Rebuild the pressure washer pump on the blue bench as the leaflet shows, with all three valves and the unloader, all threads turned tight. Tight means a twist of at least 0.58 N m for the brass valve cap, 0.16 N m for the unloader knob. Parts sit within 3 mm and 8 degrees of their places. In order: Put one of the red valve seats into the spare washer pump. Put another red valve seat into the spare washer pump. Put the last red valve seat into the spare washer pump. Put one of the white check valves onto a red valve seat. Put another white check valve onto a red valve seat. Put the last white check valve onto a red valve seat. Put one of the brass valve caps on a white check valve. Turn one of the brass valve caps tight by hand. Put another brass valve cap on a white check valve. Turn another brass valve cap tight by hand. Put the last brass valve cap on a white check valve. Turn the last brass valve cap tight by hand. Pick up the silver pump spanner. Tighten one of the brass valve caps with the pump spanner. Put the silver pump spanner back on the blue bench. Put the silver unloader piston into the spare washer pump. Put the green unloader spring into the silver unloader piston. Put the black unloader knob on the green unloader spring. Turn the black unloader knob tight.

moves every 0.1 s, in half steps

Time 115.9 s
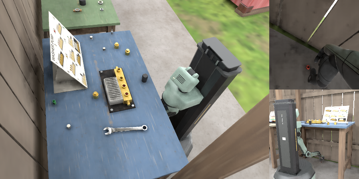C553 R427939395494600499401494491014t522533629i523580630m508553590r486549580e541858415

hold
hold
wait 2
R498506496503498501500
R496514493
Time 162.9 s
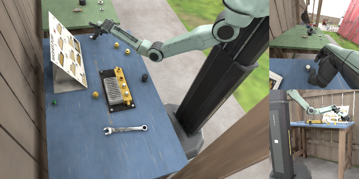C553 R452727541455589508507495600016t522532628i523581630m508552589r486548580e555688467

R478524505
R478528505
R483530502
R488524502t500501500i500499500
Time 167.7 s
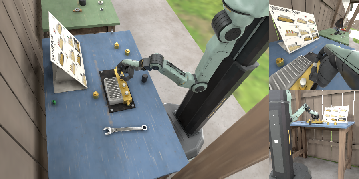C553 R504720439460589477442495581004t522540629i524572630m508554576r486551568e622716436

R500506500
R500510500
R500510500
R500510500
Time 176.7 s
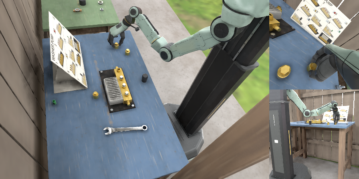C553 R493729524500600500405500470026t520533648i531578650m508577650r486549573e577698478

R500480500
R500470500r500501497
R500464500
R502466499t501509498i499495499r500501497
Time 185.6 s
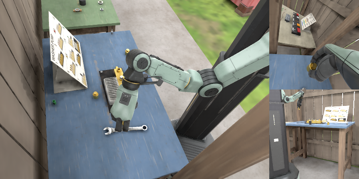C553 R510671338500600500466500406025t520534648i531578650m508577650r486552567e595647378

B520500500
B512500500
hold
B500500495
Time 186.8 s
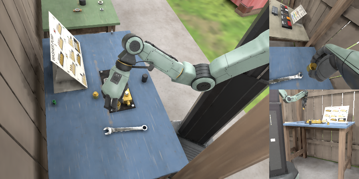C553 R500671361500600500450500413025t520534648i531578650m508577650r486552567e590646384

B499500444
R501498502 B500500440
B500500437
B500500436
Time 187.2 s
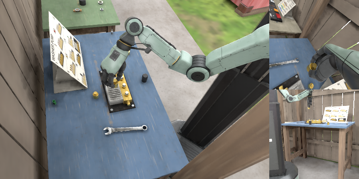C553 R496671391500600500435500424025t520534648i531578650m508577650r486552567e589646397

B500500434
B500500433
B500500432
B500500432
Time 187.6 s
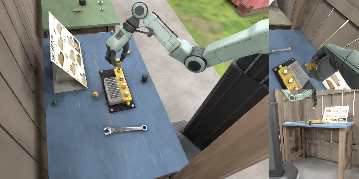C553 R499671429500600500419500441025t520534648i531578650m508577650r486552567e590646412

B500500433
B500500436
B500500438
B500500441
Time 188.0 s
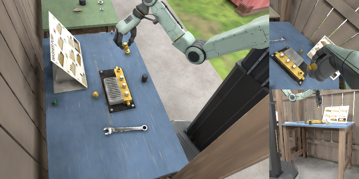C553 R508671460500600500409500458025t520534648i531578650m508577650r486552567e594646426

B499500445
B499500450
B500500454
B500500459
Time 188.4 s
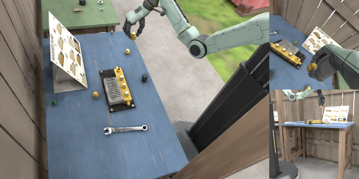C553 R519671482500600500404500472025t520534648i531578650m508577650r486552567e599646436

B500500465
R498500496 B500500472
B500500478
B500500484
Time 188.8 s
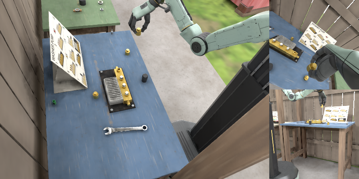C553 R526671493500600500402500480025t520534648i531578650m508577650r486552567e603647441

R499498498 B500500491
hold
hold
R501500493503498501500
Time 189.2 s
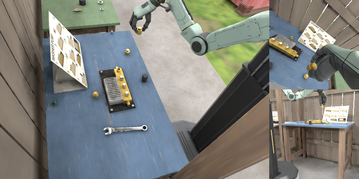C553 R527671494500600500402500481025t520534648i531578650m508577650r486552567e604647442

R499502487506494503500
R498504476508488507500
R498506467511484508500
R497510458515480510500
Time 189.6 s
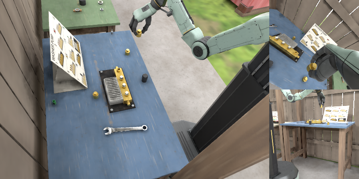C553 R526672490496600506404498473025t520534648i531578650m508577650r486552567e605650437

R496510452517476514500
R495510450518474515500
R496512447518474515500
R497516445515472515500
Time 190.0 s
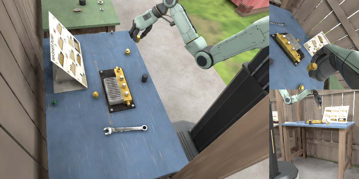C553 R525675478481596519413492452025t520534648i531578650m508577650r486552567e610656428

R496518443513470516500
R494518439511468512500
R492520436512466509500
R490524432510464506500
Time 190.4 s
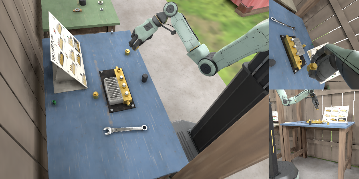C553 R522679464467592521428491431025t520534648i531578650m508577650r486552567e615660420

R491524430506464503500
R490526428506464499500
R489528426507464496500
R488528424503464494500
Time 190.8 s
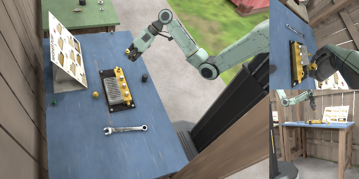C553 R520685448463591517450496413025t520534648i531578650m508577650r486552567e614661415

R489528426502464492500
R487528430500466488500
R487528434499468485500
R487526439498468483500
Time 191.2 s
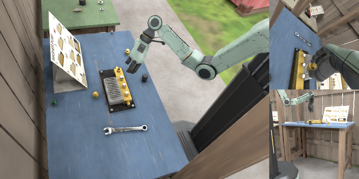C553 R517692432469595509474500403025t520534648i531578650m508577650r486552567e609660413

R488528440497470481500
R487526443496470477500
R487526448495472475500
R486526450498474476500
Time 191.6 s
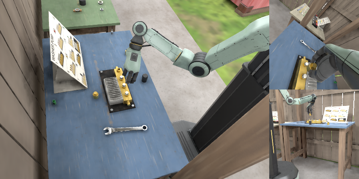C553 R515698421482598502493501400025t520534648i531578650m508577650r486552567e598656413

R489528451498476476500
R490528457500478479500
R492530465500482484500
R495532478501490490500
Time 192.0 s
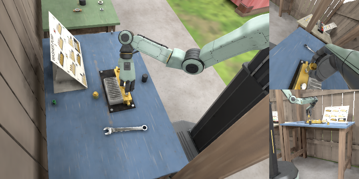C553 R514706411499600500511500401025t520534648i531578650m508577650r486552567e587650412

R498530492500496496500
R502518499
hold
hold
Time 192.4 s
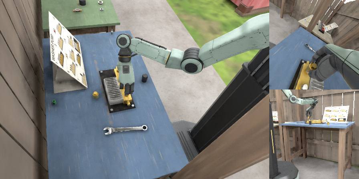C553 R514709410500600500512500401025t520534648i531578650m508577650r486552567e585649412

hold
hold
R498502501
R497508504501502502500
R497514504
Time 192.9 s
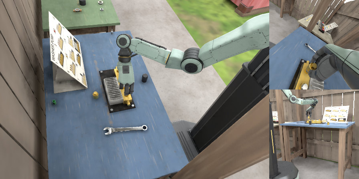C553 R513710411500600500512500401025t520534648i531578650m508577650r486552567e586649412

R500520500
R499522498
R500522500
R500518500
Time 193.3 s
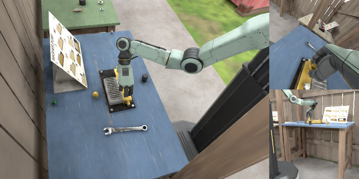C553 R513715411500600500511500401025t520534648i531578650m508577650r486552567e585649412

R500510500
R500504500
hold
hold
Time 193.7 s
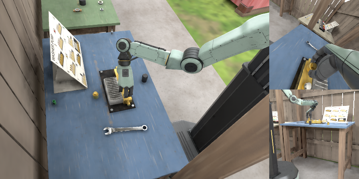C553 R513716411500600500512500401025t520534648i531578650m508577650r486552567e585649412

R500502500500538500500
R500502500500576500500
R503500501501588502500
R502502499501588502500
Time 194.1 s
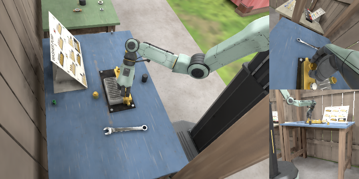C553 R513716411500600501468501405025t519534648i531578650m508577650r486552567e598657409

R499502498500584500500
R499502498500580500500
R499502498501578502500
R500502500501572502500
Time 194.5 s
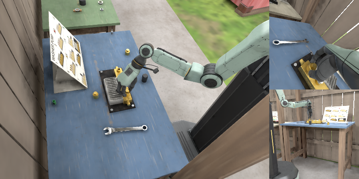C553 R513716411501600500419501442025t519533648i531577649m508576649r486552567e615664402

R499500498501566502500t503512498m500496499
R499502498501562502500
R499502498501560502500
R499502498501558502500
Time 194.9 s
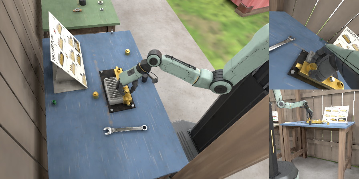C553 R513716411501600500402501481025t520532649i531577649m508576650r486552567e625666397

R499502498501554502500
R499502498503554501500
R498502496502556499500t502513497
R496502497500556500500
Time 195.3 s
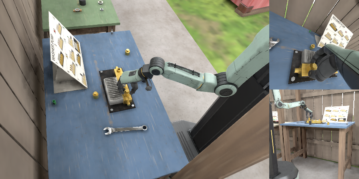C553 R514716411501600500404500528025t519533649i531577649m508576650r486552567e628667394

R497502499500554500500
R497502499502556499500
R497502499502560499500
R497502499500562500500
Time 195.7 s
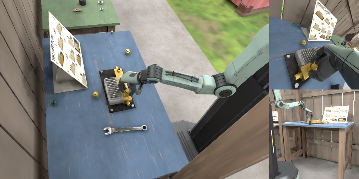C553 R514716411500600500425500566025t519532649i531577649m508576650r486552567e625666392

R497502499500564500500
R497502499502570499500
R495502498501574497500
R495502498501580497500t504513497m500497499
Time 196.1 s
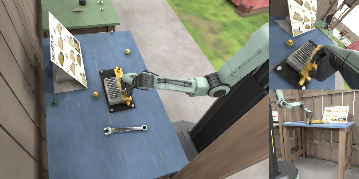C553 R514717411500600499468500595025t518532649i531577649m508576650r486552567e613664390

R496502500501584497500
R496502500499586498500
R496500500499584498500
R496502500501576497500t504510498i499496499m500497499
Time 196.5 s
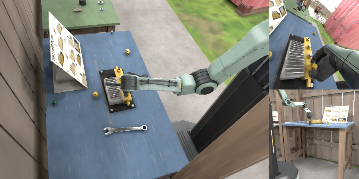C553 R514717410499600499531501595025t518533649i531577649m508576650r486552567e594656388

R496502502501544497500t501503500i500498500m500499500
R498500501499510498500t500499500i500501500m500499500
R500500500499496498500m500500499
R502500499499488498500t500499500i500501500m500501500
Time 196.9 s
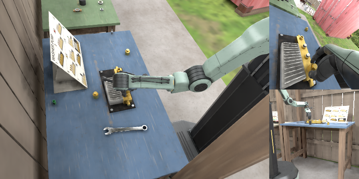C553 R514717411500600500547500588028t518531649i531578650m508578650r486552567e588653388

R499502498500460500500i500501500m500501500
R499502498500430500500t500497500i500503500m500503500
R502500499500416500500t500496499i500505500m500507499r500499503
R504498498500414500500t501498499m500507499r500499506
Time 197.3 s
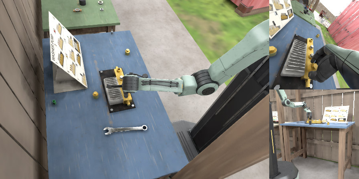C553 R513717410501600499504501600034t518528649i531581650m508582650r486551568e602660388

R503500501501416502500t501500500i500503500m500503500r500499506
R501500502499420503500r500499507
R500500500499426503500r500499506
R500500500501430502500m500499500r500498505
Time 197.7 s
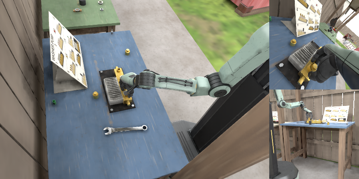C553 R513717410501600500446501584037t519528649i531584650m508585650r486550577e619665391

R502502499501436502500r500499503
R502500499498440501500
R500500500498442501500
R499500503499444503500
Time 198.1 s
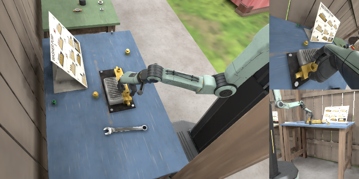C553 R514717410501600500417501555037t519528649i531584650m508584650r486548580e627666393

R501500502499444503500
R501500502498446501500
R500500500500446500500
R500500500500446500500
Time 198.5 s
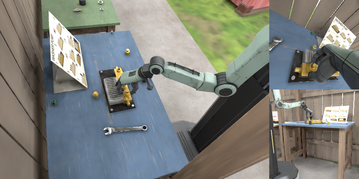C553 R514717410500600501401500511037t519528649i531584650m508584650r486549580e628667395

R500502500498444501500
R500500500497444499500
R501500502499444498500
R501500502500438500500
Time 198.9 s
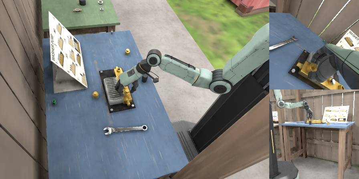C553 R514717410500600501405500468037t519528649i531584650m508584650r486549580e622666398

R498500501500434500500
R498500501499430498500
R500500500499426498500
R500500500499420498500
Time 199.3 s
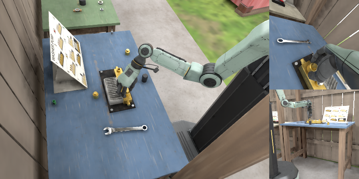C553 R514717410499600501435500424037t519528649i531584650m508584650r486549580e610662404

R500500500498416496500
R500498500498414496500
R500498500501412497500
R500498500501410497500
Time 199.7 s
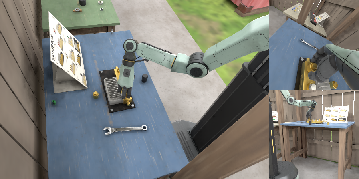C553 R513717410498600500495500400037t519528649i531584650m508584650r486549580e591653411

R500498500501412497500
R500498500501412497500
R502498499501414497500
R502496499501418497500t500502500m500499500
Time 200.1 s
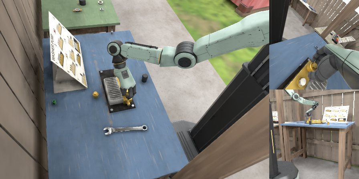C553 R513717410498600499558500418037t519528649i531584650m508584650r486549580e573639411

R502496499502450499500t500505500i500496500m500495500
R502498499504486498500t500505500i500493500
R502500499504504498500t500505500i500496500m500495500
R500498500502508499500t501500500i500496500m500495500
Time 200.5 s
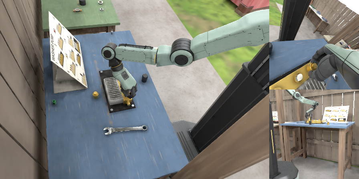C553 R513717410499600500573501432028t519532649i531579650m508579650r486549580e568635409

R500500500500510500500t501502499i499500500m500499500
R500500500500508500500t501507498i499498499m500498499r500500498
Rt501511497i499497499m500498498r500500496
R500500500500502500500t501510498
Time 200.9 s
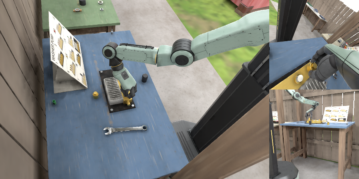C553 R513717410499600500569501428026t519533648i531578649m508578649r486549578e569636410

Ri499496499m500497499r500500496
Rr500500497
R502498499500504500500r500500497
R502500499500534500500i500495499r500501497
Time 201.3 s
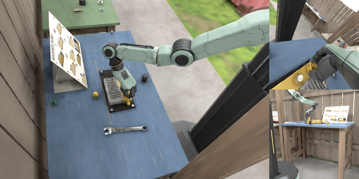C553 R513717410499600500568500427026t519533648i530578649m508578649r487549573e569636410

R502500499500568500500t501510498r500501497
R503500501500584500500t501511498m500496499r500501497
R502500499500588500500t502512497i499495499r500501497
R502500499498590501500
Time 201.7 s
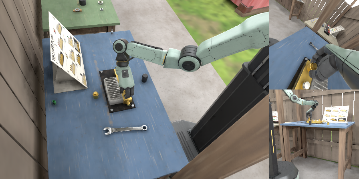C553 R513717411500600501517501401025t518534648i531578650m508578650r486550569e584648412

R502500499498590501500m499495498r500501498
R501500497499590503500r500501499
R501500497501588502500
R501500497501584502500
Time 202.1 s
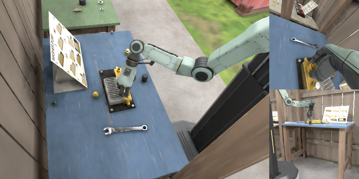C553 R514717411501600501451501413025t518534648i531578650m507577649r486551568e603659407

R501500497501580502500
R501500497501576502500
R499500498501570502500
R499500498501566502500
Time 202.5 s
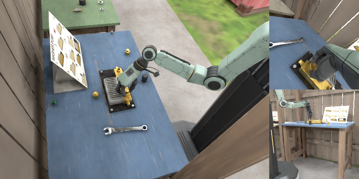C553 R514717411501600500414501448025t518534648i531578650m507577649r486551568e618665400

R499500498501562502500
R499500498501558502500
R499500498501556502500
R499500498503556501500
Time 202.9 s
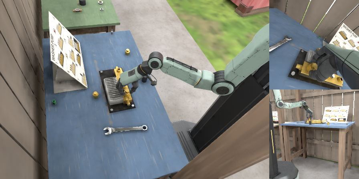C553 R514717411501600500400501497025t518534648i531578650m507577649r486551568e627666396

R499500498503556501500
R499500498501556502500
R499500498500554500500
R497500499502556499500
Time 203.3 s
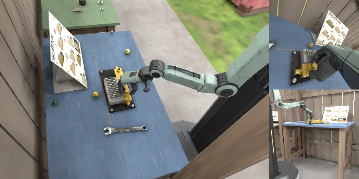C553 R514717410500600499408500539025t518534648i531578650m507577649r486551568e629667394

R497500499502558499500
R497500499502558499500
R497500499502558499500
R497500499502564499500
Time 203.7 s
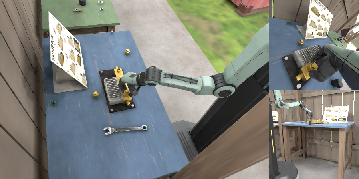C553 R514717410500600499433501574025t518534648i531578650m507577649r486551568e623666392

R497500499502570499500i499494498m501497499
R497500499502572499500
R497500499501578497500
R498500501501582497500
